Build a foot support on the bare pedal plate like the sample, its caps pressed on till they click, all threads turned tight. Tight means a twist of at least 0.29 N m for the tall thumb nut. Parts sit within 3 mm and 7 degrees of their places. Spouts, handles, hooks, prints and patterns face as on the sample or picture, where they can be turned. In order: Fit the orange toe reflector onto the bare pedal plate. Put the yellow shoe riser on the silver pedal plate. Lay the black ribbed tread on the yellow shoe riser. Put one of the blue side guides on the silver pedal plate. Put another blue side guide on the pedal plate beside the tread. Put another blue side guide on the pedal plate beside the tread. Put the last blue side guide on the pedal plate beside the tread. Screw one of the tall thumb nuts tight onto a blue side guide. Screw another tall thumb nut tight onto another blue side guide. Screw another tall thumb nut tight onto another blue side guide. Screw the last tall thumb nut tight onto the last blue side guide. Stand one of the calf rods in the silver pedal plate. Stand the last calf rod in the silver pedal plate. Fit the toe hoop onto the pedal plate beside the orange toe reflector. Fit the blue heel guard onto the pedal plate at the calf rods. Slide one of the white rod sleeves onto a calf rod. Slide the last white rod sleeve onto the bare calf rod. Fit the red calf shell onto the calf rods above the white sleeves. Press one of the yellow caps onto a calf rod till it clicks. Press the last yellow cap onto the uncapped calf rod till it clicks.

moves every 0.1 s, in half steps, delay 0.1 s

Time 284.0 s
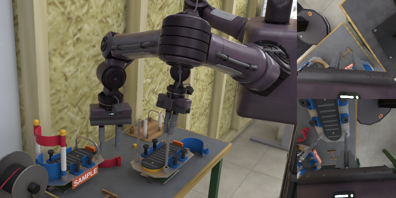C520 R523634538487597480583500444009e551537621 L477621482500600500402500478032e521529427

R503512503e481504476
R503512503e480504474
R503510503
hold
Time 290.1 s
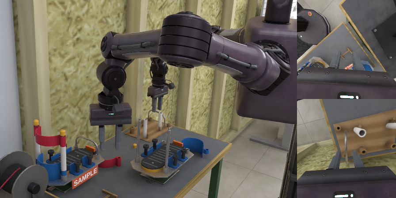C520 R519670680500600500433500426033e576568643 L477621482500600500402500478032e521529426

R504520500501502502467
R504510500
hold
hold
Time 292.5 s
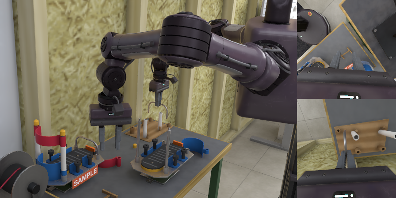C520 R520660674500600501445500416005e585559648 L477621482500600500402500478032e521529426

R518488410499410498500
R518488410497408499500
R516490410497406499500
R516490410500408500500e486482497
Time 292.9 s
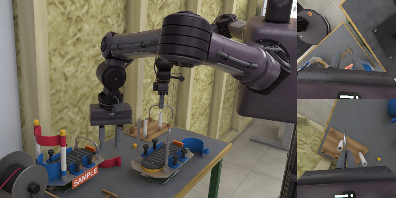C520 R523656655500600500509500400005e593555651 L477621482500600500402500478032e521529426

R515488409500408500500
R517488408500408500500
R518488410500408500500
R519488411500406500500e456484488
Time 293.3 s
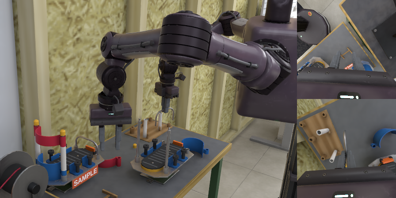C520 R527653635500600501572501431005e595552651 L477621482500600500402500478032e521528426

R516488410499406498500
R516488410499408498500
R516488410498408501500
R518488410498408501500e431484477
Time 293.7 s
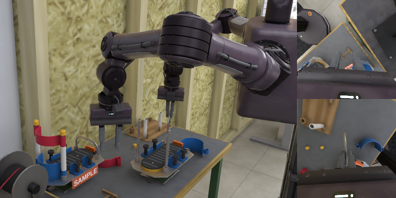C520 R530650614500600501600500495005e591549650 L477621482500600500402500478032e521529426

R519488411500408500500e419480469
R518492414500410500500e415484465
R514502426500422500500e415490460
R512514442500440500500
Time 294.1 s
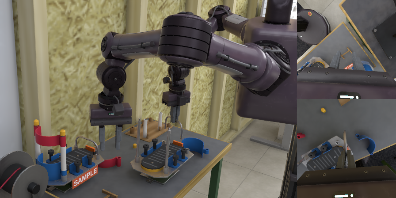C520 R534647592499600500574500567005e578546645 L477621482500600500402500478032e521529426

R509524466498462501500
R505526487498482501500
R504518498
R503508503500500500500
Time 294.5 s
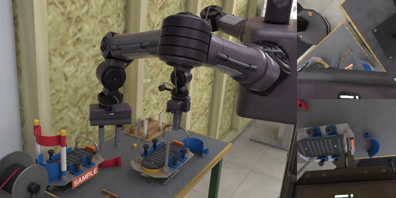C520 R535651585500600500556500583005e573547643 L477621482500600501402500478032e521529427

hold
hold
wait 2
R503500507
hold
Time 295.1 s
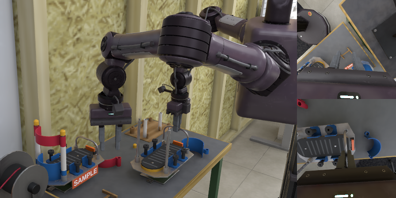C520 R535652585500600500556500583005e573547642 L477621482500600500402500478032e521529427

R502502506
hold
hold
R505510502
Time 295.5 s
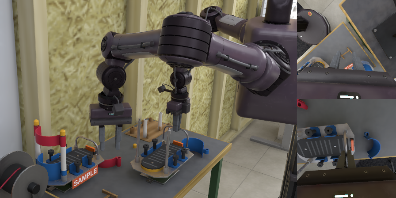C520 R535652586500600500556500583005e573547643 L477621482500600500402500478032e521529427

R506516504500498500500
R506516504
R503514503
R503514503
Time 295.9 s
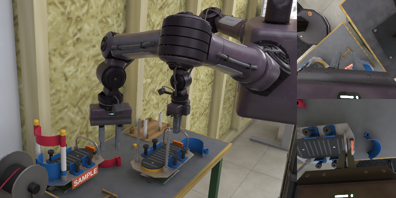C520 R535655586500600500555500583005e573549642 L477621482500600500402500478032e521529427

R503514503
hold
R502504504
hold
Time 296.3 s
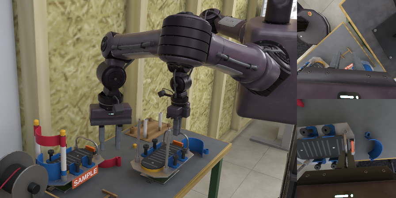C520 R536657586500600500555500583005e572550642 L477621482500600500402500478032e521529427

hold
R502508504
R502514504
R502514504
R502512504501500502511
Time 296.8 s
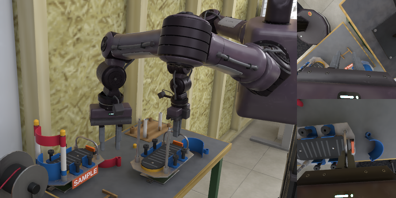C520 R536658586500600500555500583005e572551642 L477621482500600500402500478032e521529427

R502508504
hold
hold
hold
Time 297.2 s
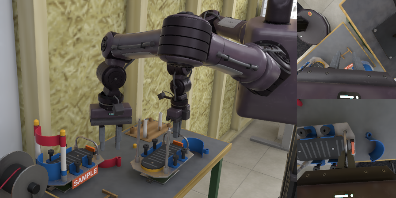C520 R535659586500600500555500583012e572551642 L477621482500600500402500478032e521529427

hold
hold
hold
hold
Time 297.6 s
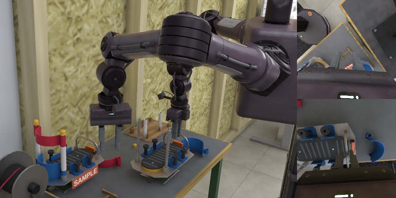C520 R535659586500600500555500583016e572551642 L477621482500600500402500478032e521529427

hold
hold
hold
hold
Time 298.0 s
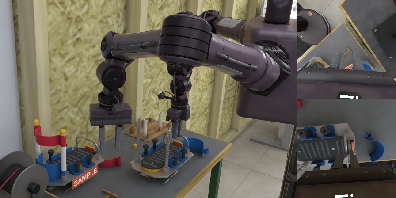C520 R535659586500600500555500583016e572551642 L477621482500600500402500478032e521529427

hold
hold
hold
R503488503
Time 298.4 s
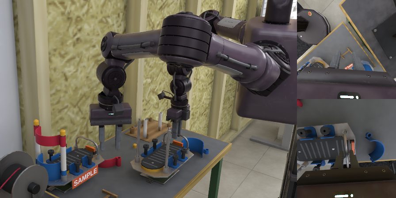C520 R535659586500600500555500583016e572551642 L477621482500600500402500478032e521529427

R504470505
R512458512500498500500
R524458525500494500514
R544480546500490500500e532482514
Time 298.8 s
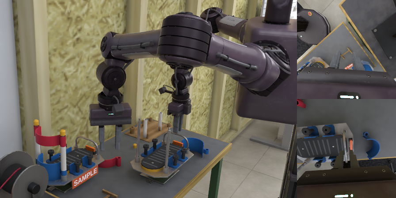C520 R537652587499600500554500584016e574549643 L477621482500600501402500478032e521529427

R561510567500486500500e555510522
R571536578500482500500e577540528
R577552582500480500500e588544523
R570560577500482500500e574538510 Le496506502
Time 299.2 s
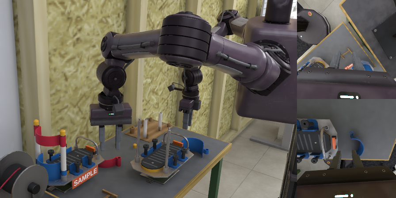C520 R549655601500600500544500590030e594551651 L477621482500600501402500478032e521529427

R557562562500484500500e546528502
R536552539500490500500e508518499
R517538519
R508522508500498500500
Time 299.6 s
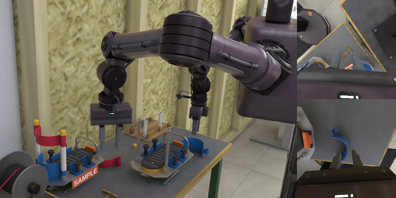C520 R559667613500600500536500593030e612557653 L477621482500600501402500478032e521529427

hold
hold
hold
hold
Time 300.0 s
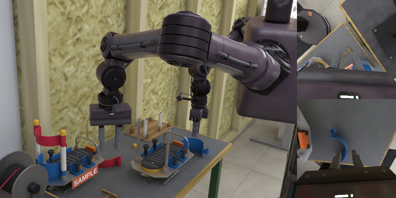C520 R560668613500600500535500594030e612558652 L477621482500600500402500478032e521528427

hold
R503502501
hold
R503502501
hold
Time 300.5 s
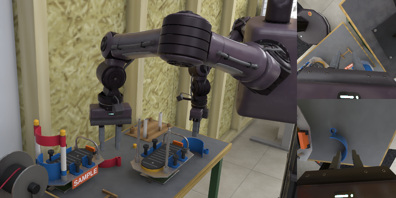C520 R560668613500600500535500594030e612558652 L477621482500600500402500478032e521528427

hold
R503512503
R506524504
R506538504
R503546503e455526497
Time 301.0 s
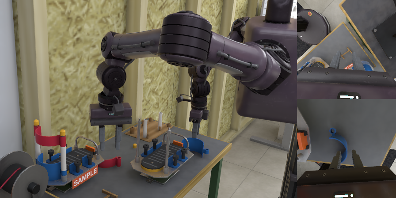C520 R560670613500600500535500594030e611559652 L477621482500600500402500478032e521528427

R503538501
R504524500
R503512503
hold
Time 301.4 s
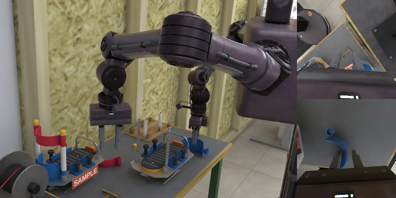C520 R560678613500600500535500594030e608562652 L477621482500600500402500478032e521529427

hold
R503502501500500500470
hold
hold
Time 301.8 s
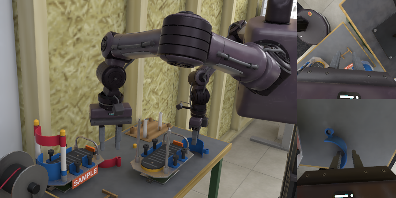C520 R560678613500600500535500594030e608562652 L477621482500600500402500478032e521529427

hold
hold
hold
hold
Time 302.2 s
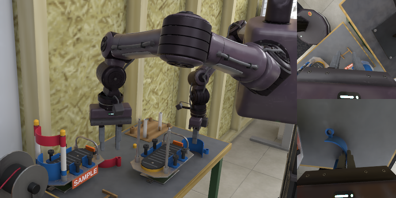C520 R560678613500600500535500594003e608562652 L477621482500600500402500478032e521529427

hold
R503482503
R503464503
R503456503
R503458503
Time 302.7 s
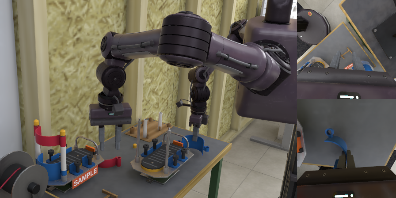C520 R560674613500600500535500594003e610561652 L477621482500600500402500478032e521529427

R503476501
hold
R502502504
hold
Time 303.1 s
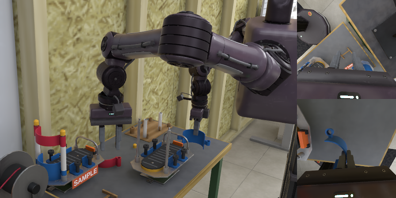C520 R560668613500600500535500594003e613559652 L477621482500600500402500478032e521529427

hold
hold
B503500500
B512502500
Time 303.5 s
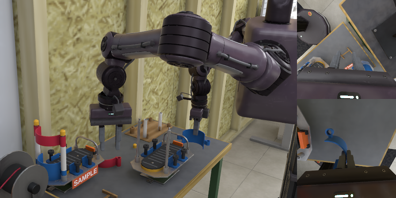C520 R560668613500600500535500594003e613559652 L477621482500600500402500478032e521529427

B524503499
L498504501 B534504499
B539505499
B538505500
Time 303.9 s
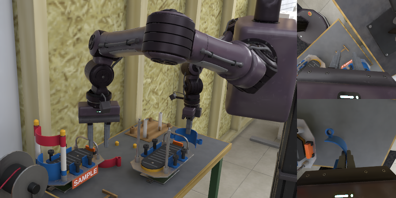C520 R549668615500600500536500593003e605559654 L466621485500600500402500478032e512529428

B531504500
B519502500
B507501499
hold
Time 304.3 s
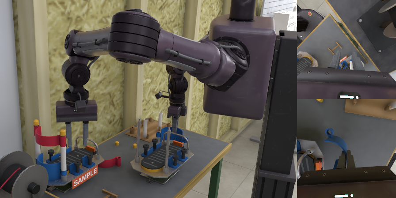C520 R537668617500600500536500593003e592559656 L453622487500600500402500479032e499529429

hold
hold
hold
hold
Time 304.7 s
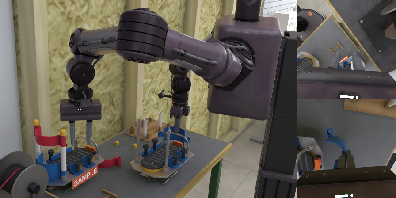C520 R539668617500600500536500593003e592559656 L455621487500600501402500479032e499529430

hold
hold
hold
hold
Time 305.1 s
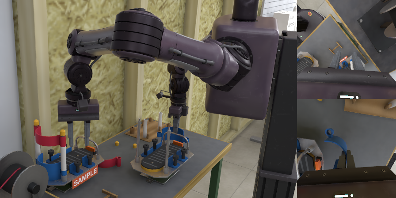C520 R538668617500600500536500593003e592559656 L454621487500600500402500479032e499529430

R503502501 L503500501
hold
hold
hold
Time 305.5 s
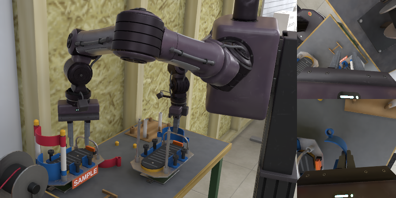C520 R538668617500600500536500593003e592559656 L454621487500600501402500479032e499529430

R505486502
R503466501
R497438497500494500500
R489418490500484500500
